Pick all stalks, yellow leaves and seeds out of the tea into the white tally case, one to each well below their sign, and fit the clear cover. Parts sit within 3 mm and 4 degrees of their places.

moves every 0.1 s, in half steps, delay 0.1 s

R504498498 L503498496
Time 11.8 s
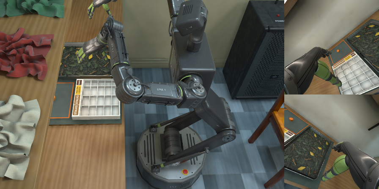C550 R451735589501600499400501497096t515488623i521606624m504606625r487607622l472604602e547685618 L452729497500600500600500502096t515512623i521394624m504394625r487393622l472396602e497703426

L504498489
R507502497 L505498478
R512506497 L506498457
R516510497 L509498436
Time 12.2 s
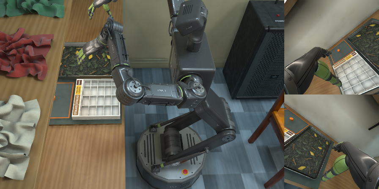C550 R452736589501600499400501497096t515488623i521606624m504606625r487607622l472604602e547686619 L453729492500600500600500503096t515512623i521394624m504394625r487393622l472396602e498704421

R521514497 L513498416
R523520498 L514498405
R524520500 L514498400e541516423
R524520500 L514498398e548516424
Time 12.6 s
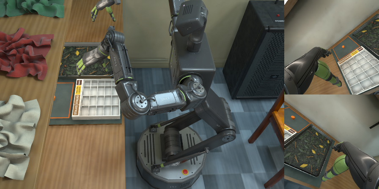C550 R456741589501600499400501497096t515488623i521606624m504606625r487607622l472604602e551688621 L455729473500600500600500502096t515512623i521394624m504394625r487393622l472396602e506708405

R526520499 L512498399
R526520499 L513498401
R524520500 L514498400
R524520500 L514498398
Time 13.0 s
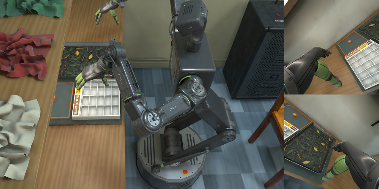C550 R461745589501600499400500497096t515488623i521606624m504606625r487607622l472604602e555691624 L458729451500600500600500502096t515512623i521394624m504394625r487393622l472396602e517713390

R524520500 L514498400
R524520500 L514500400
R524520500 L513498401e560520458
R524520500 L513498401e559514465
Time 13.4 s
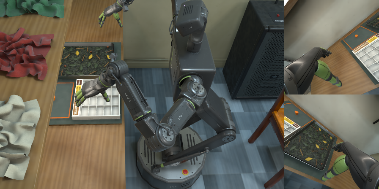C550 R466750589501600499400501497096t515488623i521606624m504606625r487607622l472604602e558694627 L460729429500600500600500502096t515512623i521394624m504394625r487393622l472396602e530719380

R522518500 L513498407
R521518501 L512498414
R515512499 L510498433
R511508499 L507500455
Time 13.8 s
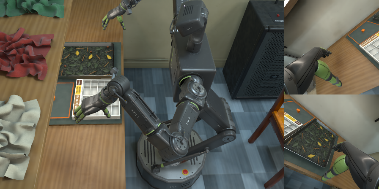C550 R470754589500600499400500497096t515488623i521606624m504606625r487607622l472604602e561697628 L462729411500600500600500502096t515512623i521394624m504394625r487393622l472396602e539722375

R507504501 L504498476
hold
L502498499
hold
hold
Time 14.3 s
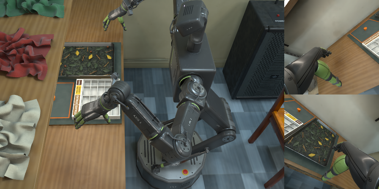C550 R471755589501600499400501497096t515488623i521606624m504606625r487607622l472604602e562698629 L463729408500600500600500502096t515512623i521394624m504394625r487393622l472396602e541723374

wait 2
L503496501
R503498501
hold
R502498499
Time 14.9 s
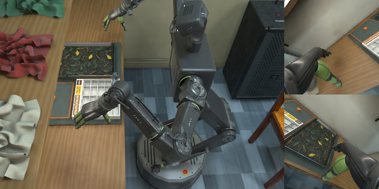C550 R471755589501600499400501497096t515488623i521606624m504606625r487607622l472604602e562698629 L463729408500600500600500502096t515512623i521394624m504394625r487393622l472396602e541723374

hold
B500500501
B499497507
B499491518
B498485530
B497480541
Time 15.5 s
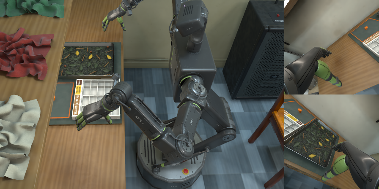C550 R468755587501600500400501493096t515488623i521606624m504606625r487607622l472604602e556698631 L467729405500600500600500506096t515512623i521394624m504394625r487393622l472396602e548723376

B497475551
B497470561
B497467567
B497465572
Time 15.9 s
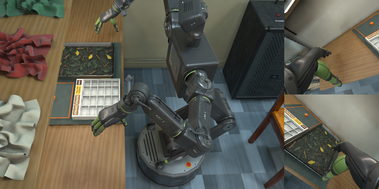C550 R457755581501600500403501477096t515488623i521606624m504606625r487607622l472604602e534698638 L485729401500600500597500522096t515512623i521394624m504394625r487393622l472396602e571723386

B497464576
B496463577
B496463576
B497465573
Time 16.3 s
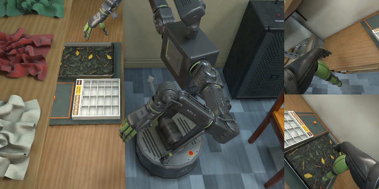C550 R441755566501600500412501453096t515488623i521606624m504606625r487607622l472604602e504698641 L514729400500600500588500547096t515512623i521394624m504394625r487393622l472396602e599723404

B497467569
B497470563
B497474555
B497478546
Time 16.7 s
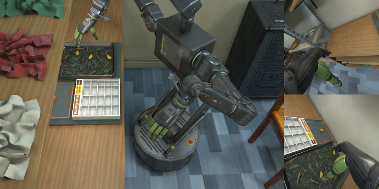C550 R433755554501600500421501438096t515488623i521606624m504606625r487607622l472604602e480698638 L534729403500600500579500561096t515512623i521394624m504394625r487393622l472396602e618723424

B498483535
B499489523
B499495511
hold
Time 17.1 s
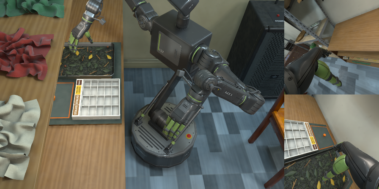C550 R429755547501600500428501431096t515488623i521606624m504606625r487607622l472604602e470698636 L544728406500600500573500569096t515512623i521394624m504394625r487393622l472396602e625723433

hold
hold
hold
hold
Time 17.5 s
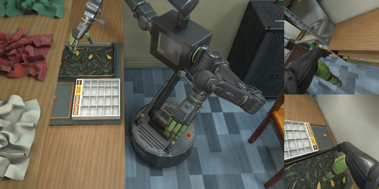C550 R430755546501600500428501431096t515488623i521606624m504606625r487607622l472604602e470698636 L545729405500600500573500569096t515512623i521394624m504394625r487393622l472396602e625723433

R502500519500508500500
R505500538500516500500
R510500566500528500500
R512500594500540500500e575486546
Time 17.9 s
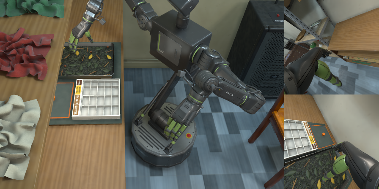C550 R430755552501600500422501437096t515488623i521606624m504606625r487607622l472604602e475699641 L544729406500600500573500569096t515512623i521394624m504394625r487393622l472396602e625723433

R515502615500550500500e601470545
R516502621501554502500e609466534
R513502616501552502500e602472524
R512502603502546499500e582492523
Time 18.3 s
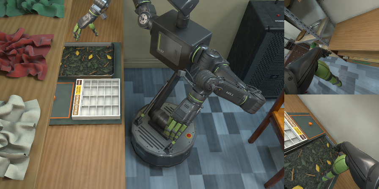C550 R432756576500600499405500470096t515488623i521606624m504606625r487607622l472604602e498693649 L545729406500600500573500569096t515512623i521394624m504394625r487393622l472396602e625723433

R508502578502534499500e553514523
R505502548502522499500e525524519
R500500524e510514511
Re501504502
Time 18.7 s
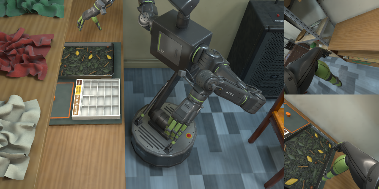C550 R434756591500600499400500492096t515488623i521606624m504606625r487607622l472604602e505697654 L545729406500600500573500569096t515512623i521394624m504394625r487393622l472396602e625723433

hold
hold
hold
hold
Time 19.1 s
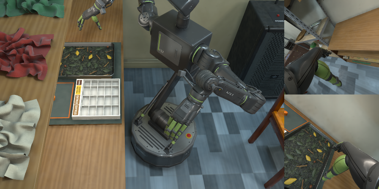C550 R434756591500600500400500492096t515488623i521606624m504606625r487607622l472604602e505697654 L545729406500600500573500569096t515512623i521394624m504394625r487393622l472396602e625723433

hold
R497500499
hold
hold
hold
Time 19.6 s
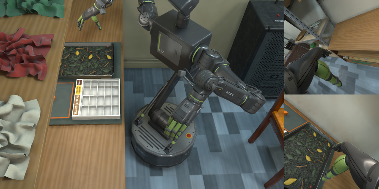C550 R434756591500600500400500492096t515488623i521606624m504606625r487607622l472604602e505697653 L544729406500600500573500569096t515512623i521394624m504394625r487393622l472396602e625723433

Re495514507
Re484542518
Re477560522
Re475566521
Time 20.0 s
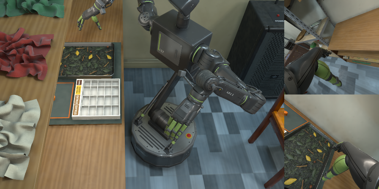C550 R434756591500600500400500492096t515488623i521606624m504606625r487607622l472604602e502704657 L545729406500600500573500569096t515512623i521394624m504394625r487393622l472396602e625723433

Re475564517
Re472562511
Re473560508
Re475552503
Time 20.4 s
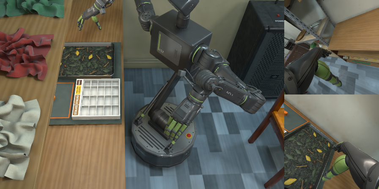C550 R434756591500600500400500492096t515488623i521606624m504606625r487607622l472604602e497718659 L544729406500600500573500569096t515512623i521394624m504394625r487393622l472396602e625723433

Re473554500
Re475552499
Re476548496
Re478544495
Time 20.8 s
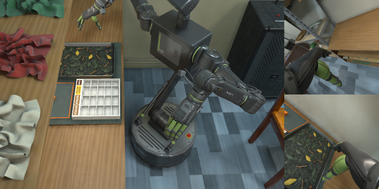C550 R434756591500600500400500492096t515488623i521606624m504606625r487607622l472604602e491729659 L544729406500600500573500569096t515512623i521394624m504394625r487393622l472396602e625723433

hold
hold
hold
hold
R501492497e497498499 L500494500e500492500
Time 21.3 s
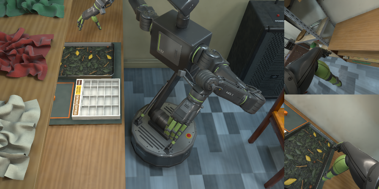C550 R434756591500600500400500492096t515488623i521606624m504606625r487607622l472604602e490732659 L544729406500600500573500569096t515512623i521394624m504394625r487393622l472396602e625723433

R501478497e497484499 L500480500e500478500
R500462500e497466499 L500462500e500464500
R500452500e497458499 L500450500e497456499
R500448500e496456497 L499448498e495454498
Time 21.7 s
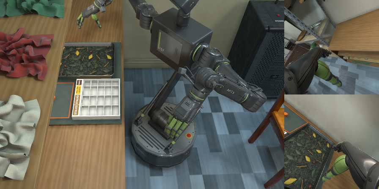C550 R434750591500600500400500492096t515488623i521606624m504606625r487607622l472604602e489726659 L544723406500600500573500569096t515512623i521394624m504394625r487393622l472396602e624716433

R500452500e497456499 L499452498e497456499
R500454500e500456500 L500454500e500456500
R500462500e503456501 L501462502e503458501
R500476500e505464502 L502476499e508468503
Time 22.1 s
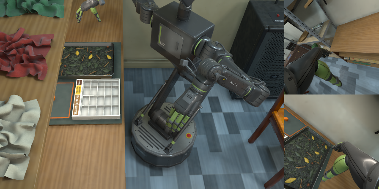C550 R434739591500600500400500492096t515488623i521606624m504606625r487607622l472604602e489717658 L544711406500600500573500569096t515512623i521394624m504394625r487393622l472396602e624706433

L502492499
hold
hold
hold
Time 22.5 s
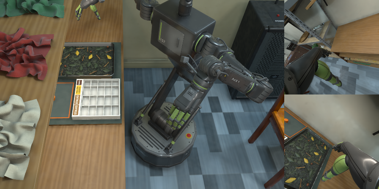C550 R434738591500600500400500492096t515488623i521606624m504606625r487607622l472604602e490715659 L544711406500600500573500569096t515512623i521394624m504394625r487393622l472396602e625705433

hold
Rt504502501i500502499
Rt531521502i501510496m500507499r500502499
Rt555551491i503526485m500518496r499512496l498504498
Rt554578471i505533477m500531489r497520491l494509493
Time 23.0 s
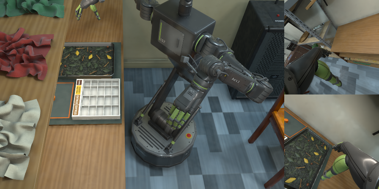C550 R434738591500600500400500492096t535499625i522610622m504611625r487608621l472605602e489715659 L544711406500600500573500569096t515512623i521394624m504394625r487393622l472396602e625705433

Rt519587454i505527478m500536480r496532480l490515487
Rt488566461i503517483m501523485r496524483l491515485
Ri501507492m501512490r498513488
Rt489511494m500505496r499501498l497503496
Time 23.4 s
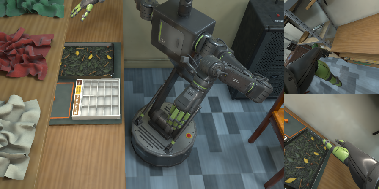C550 R434738591500600500400500492035t568594580i526641600m504648607r483641602l463618591e489715659 L544711406500600500573500569096t515512623i521394624m504394625r487393622l472396602e625705433

Rt493500503i501493506m500483513r500493506l499502498
Rt491492512i502485513m500425519r503453521l501481512
Rt484485515i503477516m501394483r506408501l510440510
Rt477482512i502482511m501418445r507409455l516421479
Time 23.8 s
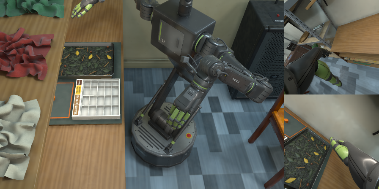C550 R434738591500600500400500492003t554595585i528627613m504598626r485610619l462607599e489715659 L544711406500600500573500569096t515512623i521394624m504394625r487393622l472396602e625705433

Rt481486507i501490505m501465447r505448438l512443453
Rt490493503i500498500r502489458l508481458
Rt498497502i500499500m500500493r500501487l503499483
Rt500499500i500501499m500501495r500501496l501501495
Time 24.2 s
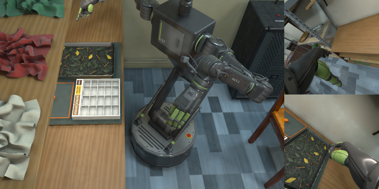C550 R434738591500600500400500492000t533579595i528609623m505539569r491537561l477537559e489715659 L544711406500600500573500569096t515512623i521394624m504394625r487393622l472396602e625705433

R501502502t500499500m500501496l501501496
R499508503t500499499
R498516505499498498500
R497528508501498497500t499500500
